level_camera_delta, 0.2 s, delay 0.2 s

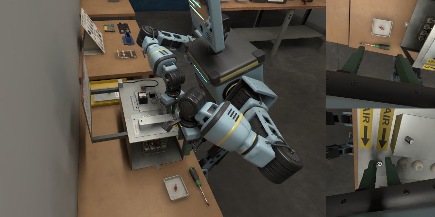R 86 739 811, 0 100 1, -81 1 -59, 20. L 115 621 508, 0 100 1, -26 -1 97, 64. Base. Camera 1715, 4 66 75, 100 -6 0

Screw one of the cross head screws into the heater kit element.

R501501501499389499500 L500501500500500500500 B500500500
